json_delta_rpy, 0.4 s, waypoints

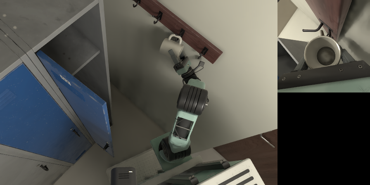R 649 -283 1591, 87 23 43, 46 -70 -56, 79. Camera 217 197 2594, 27 -21 -94, -41 -91 8

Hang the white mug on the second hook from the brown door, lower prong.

{"arm": {"position": {"x": -0.3, "y": -7.7, "z": -8.1}, "rotation": {"roll": -8.1, "pitch": 2.4, "yaw": -2.4}, "grip": 0.63}}
